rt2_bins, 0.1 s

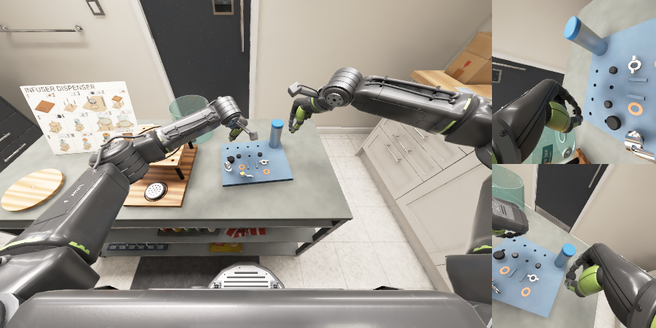R 570 -167 223, -2 17 -99, 100 7 -1, 8, tips 16 30 124, 16 61 126, 6 45 63, -10 43 56, -22 41 51. L 618 50 129, 14 34 -93, -82 56 8, 9, tips 15 -30 124, 15 -62 126, 6 -44 67, -10 -42 60, -22 -41 54. Base. Head 0 52. Camera 100 -1 602, 62 0 -78, 0 -100 0

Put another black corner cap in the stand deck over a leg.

0 135 134 129 128 128 142 255 128 128 128 128 128 128 128 128 128 128 128 128 128 128 128 121 126 133 111 141 124 255 128 127 128 128 129 128 128 128 127 127 128 127 128 128 128 128 128 128 128 128
